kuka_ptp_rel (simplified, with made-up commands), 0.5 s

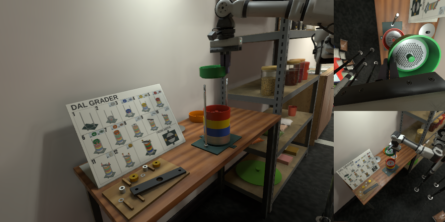R joints -101 108 78 91 -108 -101 93, 557 409 315, 0 0 -100, 100 5 0, 4. Torso joints 625. Base. Camera 245 1148 407, 63 -72 -30, -77 -63 -9

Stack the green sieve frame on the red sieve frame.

PTP_REL {A1 -4.02, A2 -7.15, A3 6.86, A4 5.35, A5 7.14, A6 7.14, A7 0.51}
GRIP(0.0)
SET_torso({t1 -1.2})
